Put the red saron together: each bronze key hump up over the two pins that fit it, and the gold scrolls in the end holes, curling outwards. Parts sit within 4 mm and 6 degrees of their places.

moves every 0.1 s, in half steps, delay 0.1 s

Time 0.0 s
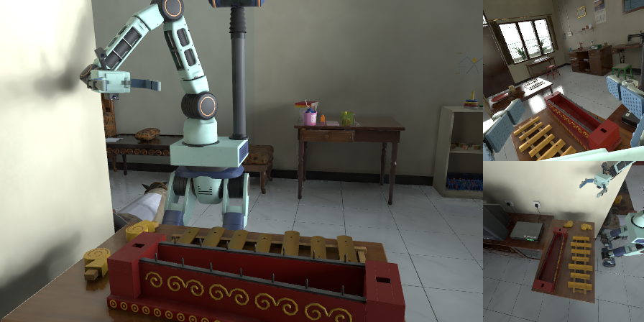C513 R428507496564507424424495435138e436445590

hold
B500501500
B499504500
B498509500
B497514500
B496518500
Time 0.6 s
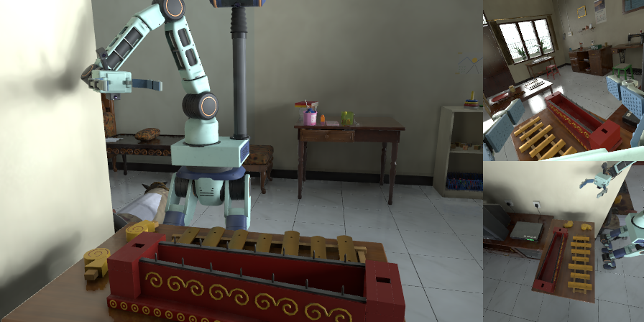C513 R429507496564507424424496435138e437445590

B495521500
B495525500
B494528500
B493531500
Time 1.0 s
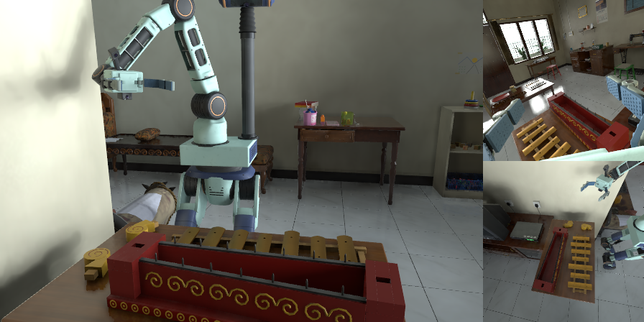C513 R438507497564507424424496435138e447445590

B493533501
B493535501
B492537500
B492537500
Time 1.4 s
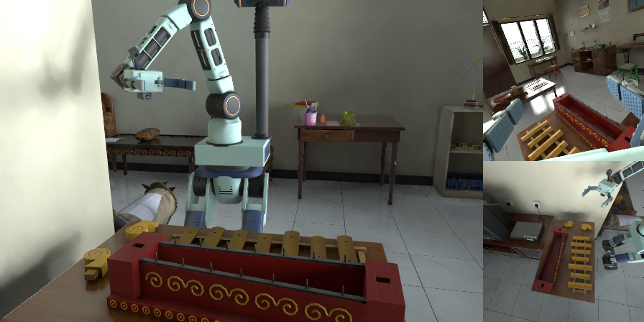C513 R453507497564507424424496435138e461445590

B492537500
B492537500
B492537500
B492536501
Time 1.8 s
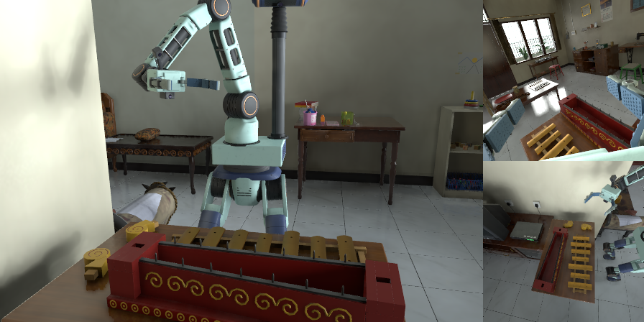C513 R470507498564507424424496435138e478445591

B493533501
B493531500
B494529500
B494526500
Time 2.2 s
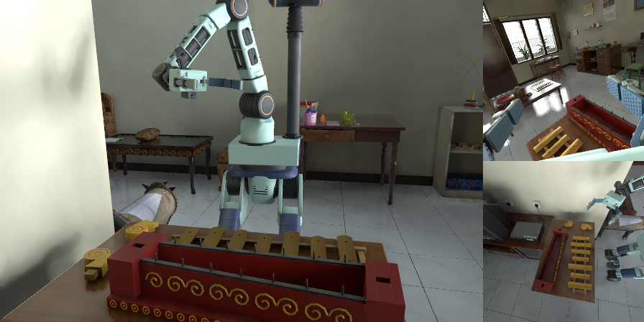C513 R485507498564507424424495435138e493445592

B495522500
B496518500
B497514500
B498510500
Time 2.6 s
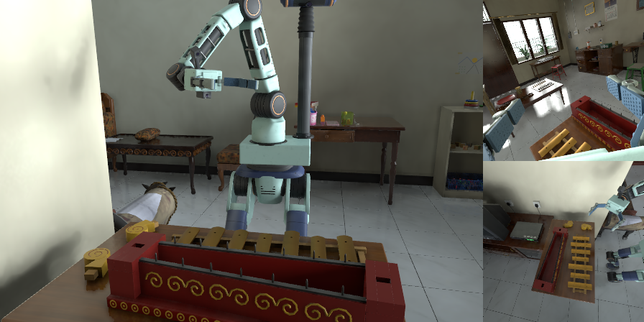C513 R496507499564507424424495435138e503445592

B499505500
hold
hold
hold
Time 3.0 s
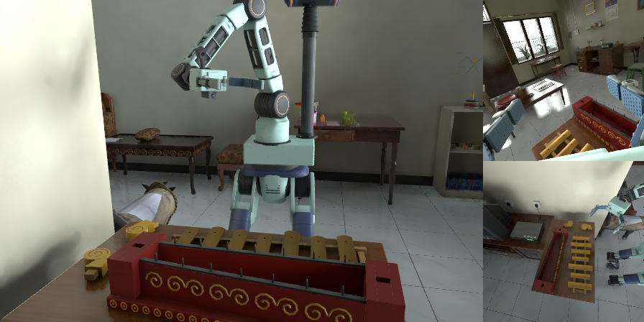C513 R498507499564507424424495435138e506445592

hold
R508520496516506503460
R516542491534514506460
R524556489546518510460
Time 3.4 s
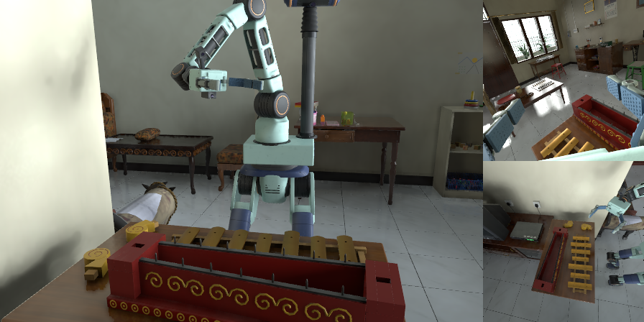C513 R499509498563511423423498436136e508444593

R524564489553520512460
R523570487555520512460
R525572487555522514461
R527578485553524516500
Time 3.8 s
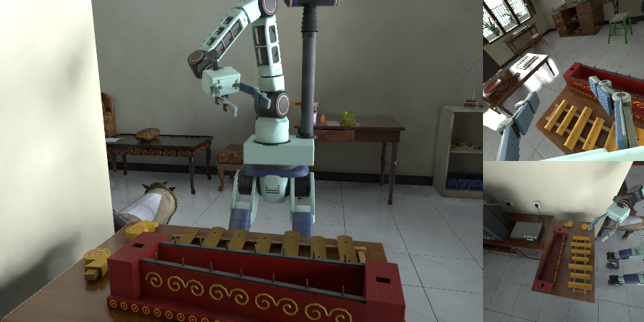C513 R504523496550544426414514450085e518441600

R531586485551526516500
R531592483545526516500
R533594483537524518500
R535594480527524517500
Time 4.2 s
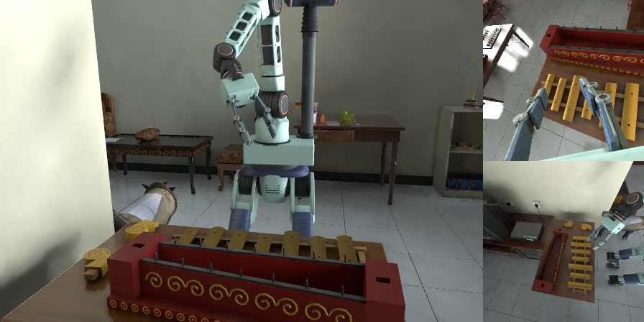C513 R510541492532574440406519473060e521441599

R535594480519524515500
R535594480509524516500
R535592480501522514500
R531584485494520510500
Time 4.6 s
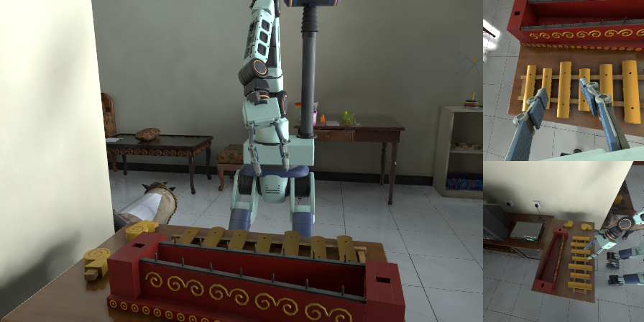C513 R518562487512585448401510492060e522444587

R527576487490518508500e455528438
R523574487486518509500e433540429
R529578483480518507500
R531578481478518505500
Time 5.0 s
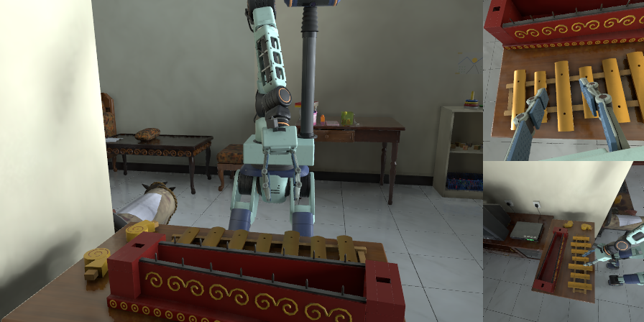C513 R524579484498582442400502505060e514450573

R525564485480516503500
R518546491486512503500
R508522496492506502500
hold
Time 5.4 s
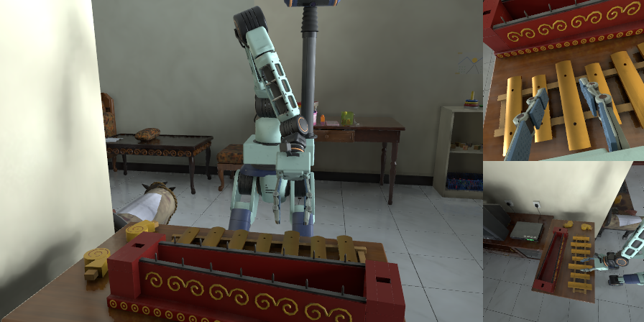C513 R530593481489573432401500517060e507465554

hold
hold
hold
R496526500
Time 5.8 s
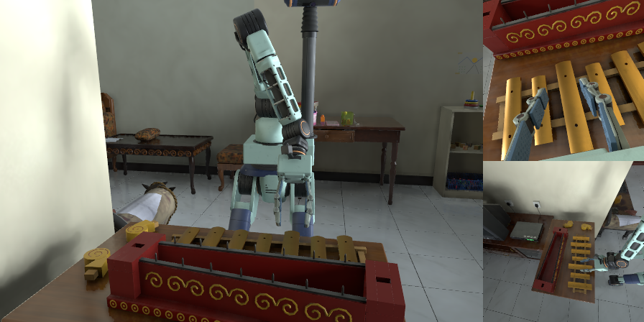C513 R530594480488572431402500517060e507466552

R494552498502502498500
R494564496
R496556498502502500500
R498550500
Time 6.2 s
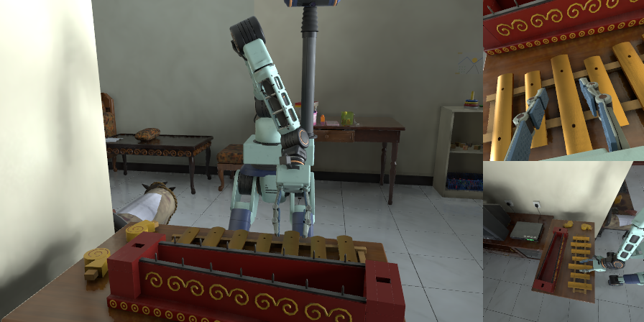C513 R529603480488573432402500518060e504474546

R500540500
R500522500
hold
hold
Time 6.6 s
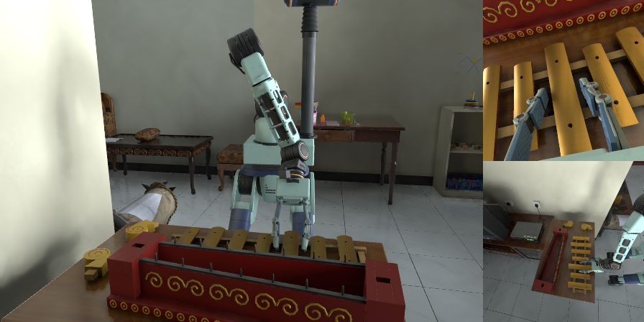C513 R529612480487573433402500519060e502482540

R500500500500500500462
hold
hold
hold
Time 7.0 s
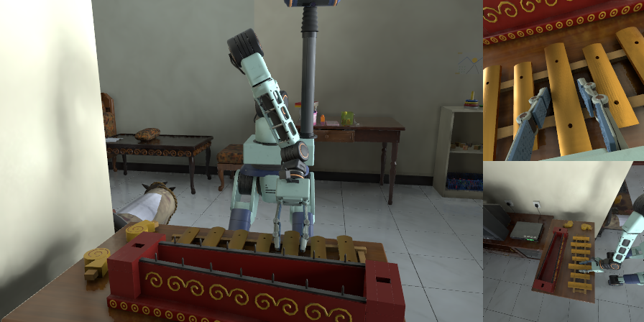C513 R529612480487573433402500519048e502482540

hold
hold
hold
hold
R500468500
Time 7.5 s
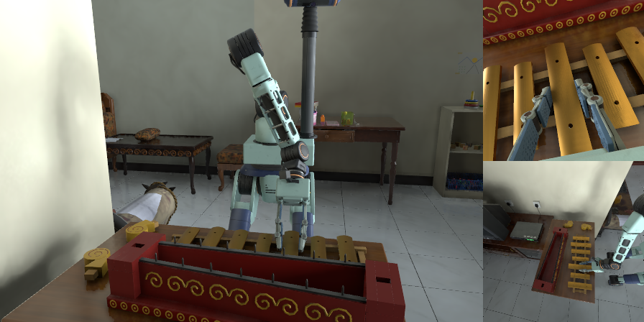C513 R529612480487573433402500519043e502482540

R500432500
R502400490
R503394482
R508402458498502500500
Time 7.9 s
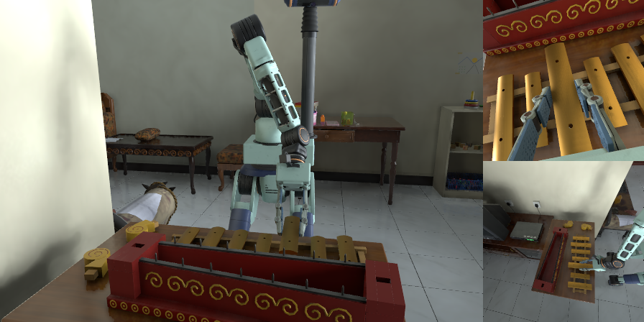C513 R529597479487574434402500519043e505471548

R517416435498504500500
R522438415496504502500
R524454405496504502500
R524470401498506500500
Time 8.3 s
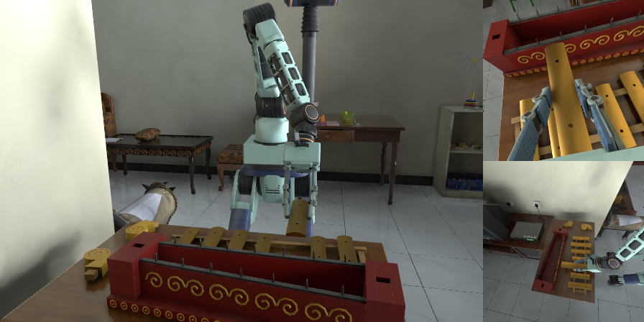C513 R533582464485574434402500521043e514461556

R524480399498506500500
R524488399498504500500
R522492399496504500500
R521496397496506500500
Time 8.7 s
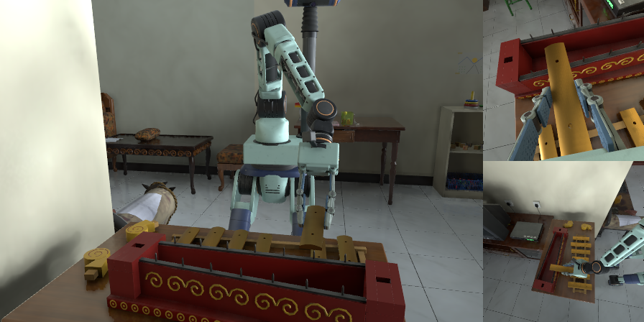C513 R538579442483574435403500525043e520468547

R521498397498506500500
R522498399498504500500
R520496403496504500500
R517498421496504500500
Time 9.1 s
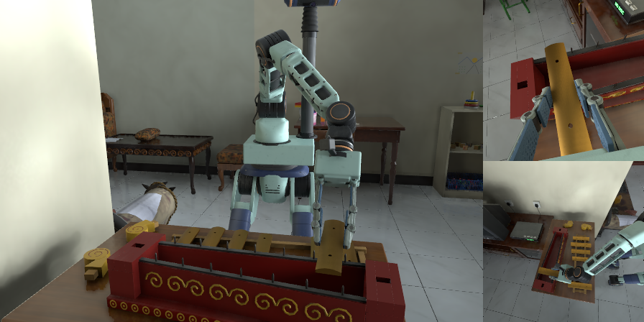C513 R543579419480575436404499529043e524483535

R511496441496504500500
R505494468
R500494490
hold
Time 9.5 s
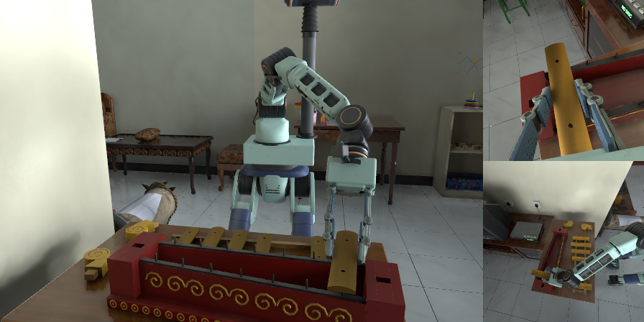C513 R546580409479574436405500531043e528496529

hold
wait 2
R498494502
hold
R498492500
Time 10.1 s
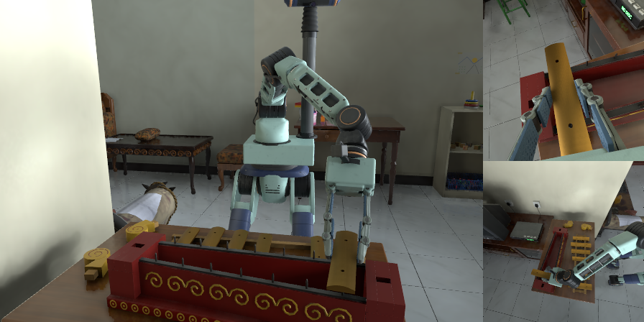C513 R545580409479574436405500531043e528496529

hold
R500494502
hold
R500502502
R502516500498498502500
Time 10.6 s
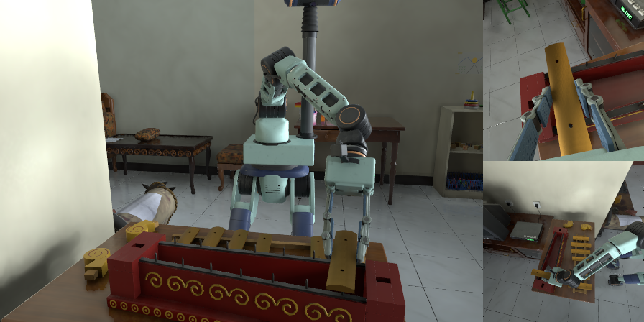C513 R545579409479574436405500531043e527496529

R502526500
R504524502
R502520502
R500522502
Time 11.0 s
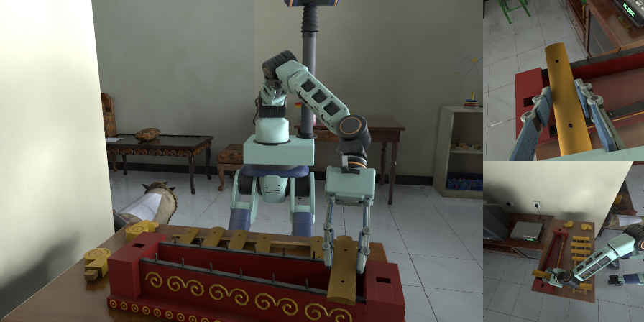C513 R546585408479573435405499530043e528498528

R498518502
R500508502
hold
hold
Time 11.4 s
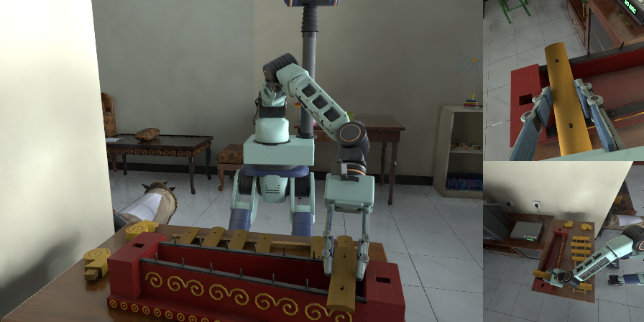C513 R545589408479573435405499530043e529500527

R500502500500500500510
R500502500500500500505
hold
hold
hold
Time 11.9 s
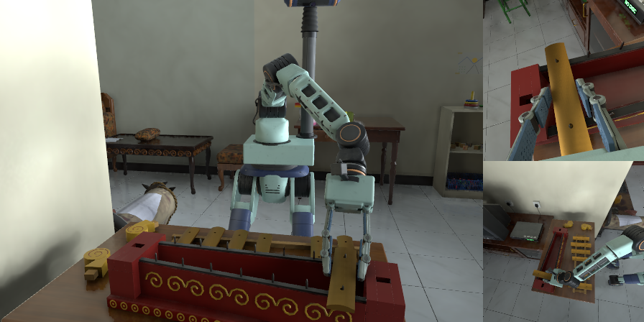C513 R546589408479573435405500530048e529501527

hold
hold
hold
R502502500
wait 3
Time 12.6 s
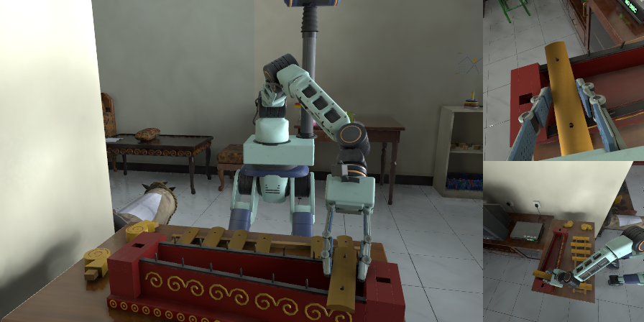C513 R546589408479573435405499530048e529501527

R505474518
R508452538
R490448556500498500500
R465464568
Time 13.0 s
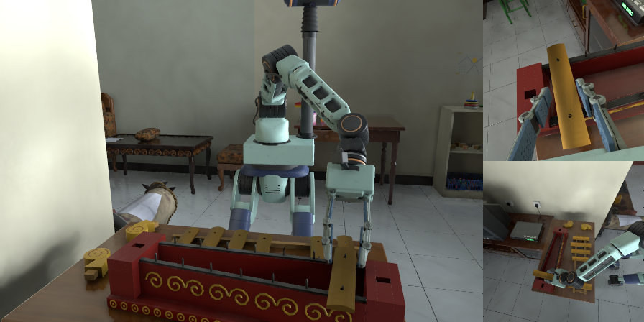C513 R547582414479573434405500530048e528494529

R441480575502496500500
R429492577
R425502577502496500500
R423508577
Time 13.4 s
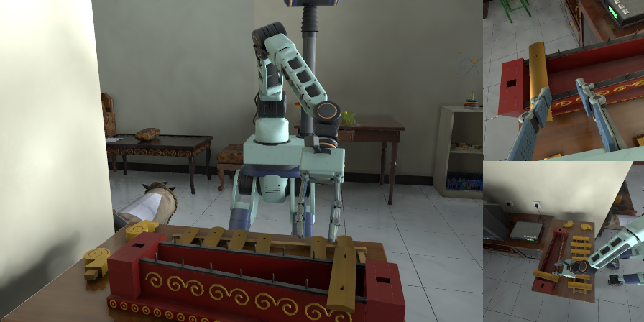C513 R534578430481573434404500528048e521477540

R421510580502496500500e458456546
R423512577500496500500e452466544
R425516577500496500500e448474542
R425520577e442480541
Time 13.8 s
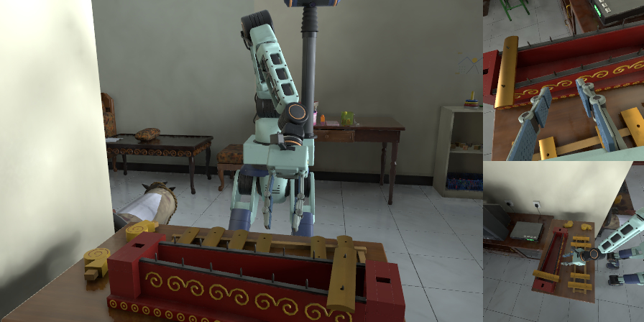C513 R517581447483572433403500524048e512467550

R425520575502496500500e434486541
R425524575
R425526573500496500500
R427528573500496500500
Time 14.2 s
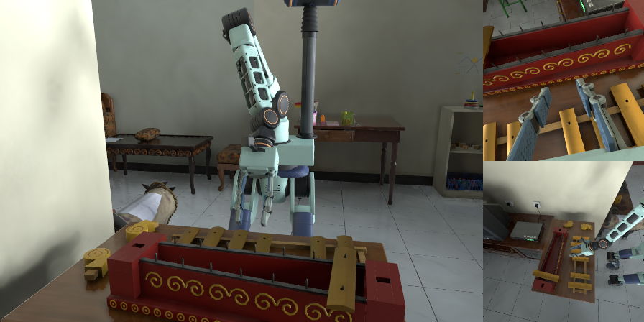C513 R501586464485573433402500522048e498464559

R427532573500496500500
R429534571500496500500
R427534569500496500500
R433534567
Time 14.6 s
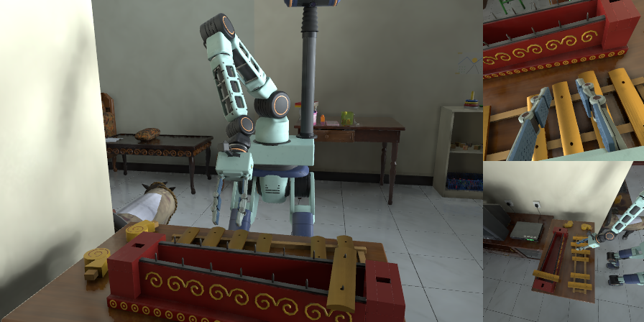C513 R486593480487573433402500519048e480467570

R444532555500498500500
R458524542500498500500
R477514523
hold
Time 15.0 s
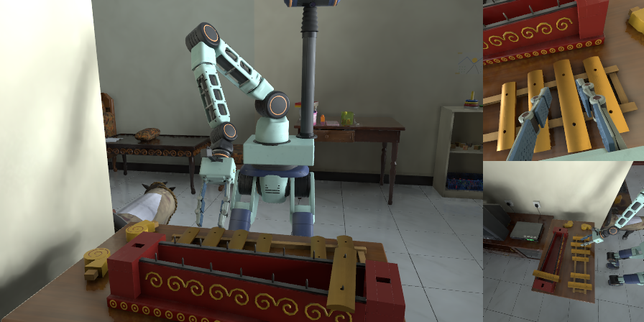C513 R475599492488573433402500517048e466473580

hold
R498500500
R498502500500500500511
R500520496
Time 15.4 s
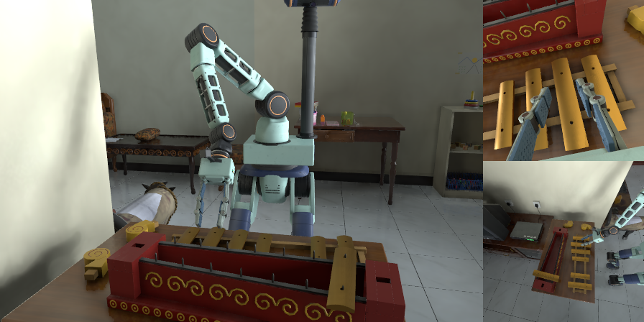C513 R475599492488573433401500517048e465473581

R502536494500502500500
R502544494
R502540496500502500500
R500538500
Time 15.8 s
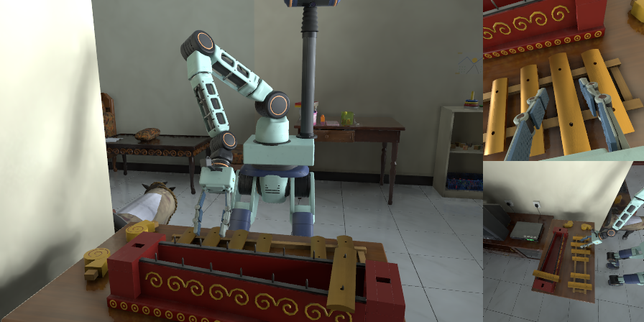C513 R475606491488573433402500518059e462479578

R500532500
R500518500
hold
hold
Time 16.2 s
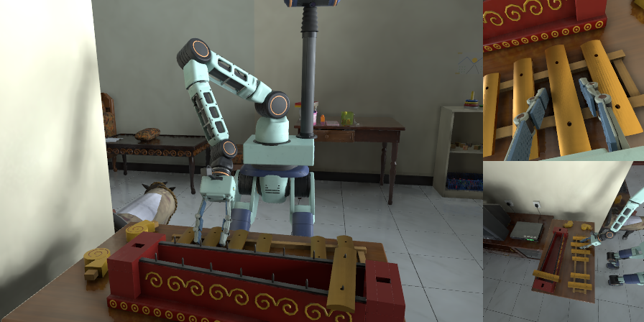C513 R475612491487573433402500518059e459486575

hold
hold
R500500500500500500461
hold
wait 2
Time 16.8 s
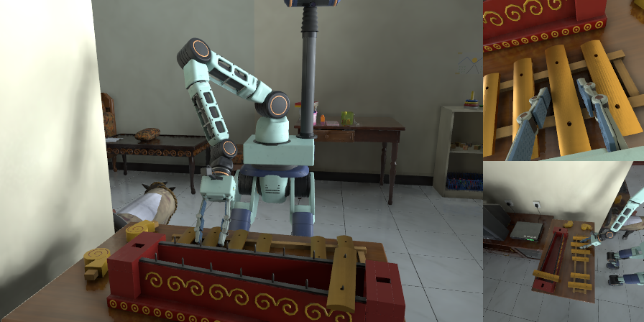C513 R475612491487573433402500518047e459486575

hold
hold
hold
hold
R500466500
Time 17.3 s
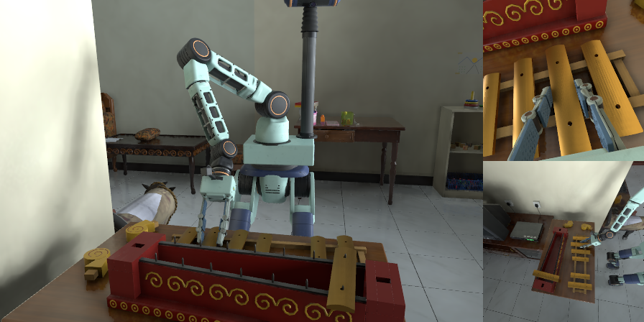C513 R475612491488573433402500518042e459486575

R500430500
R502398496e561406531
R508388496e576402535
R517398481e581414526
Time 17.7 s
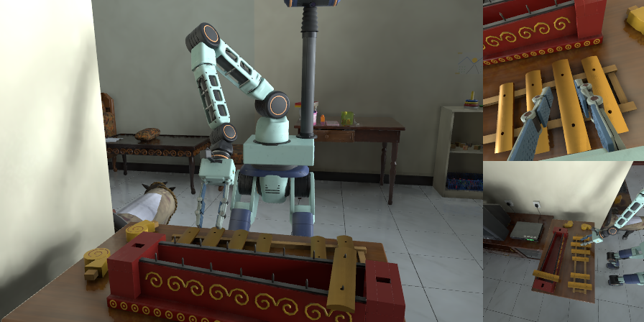C513 R475596490487573433402500519042e466473579

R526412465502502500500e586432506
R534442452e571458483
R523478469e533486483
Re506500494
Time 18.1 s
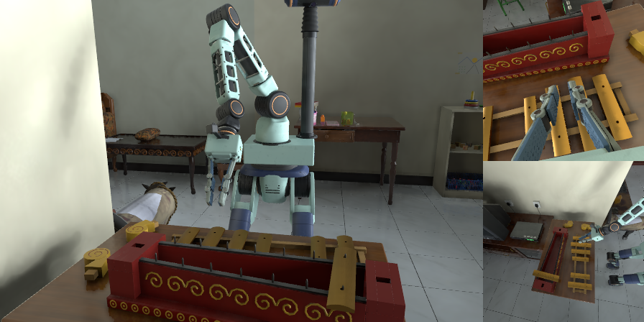C513 R481580483487574434402500519020e484458581

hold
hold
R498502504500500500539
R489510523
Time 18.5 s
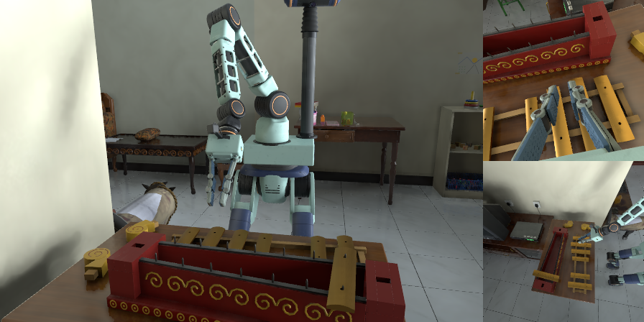C513 R481580483487573433402500520021e485458580

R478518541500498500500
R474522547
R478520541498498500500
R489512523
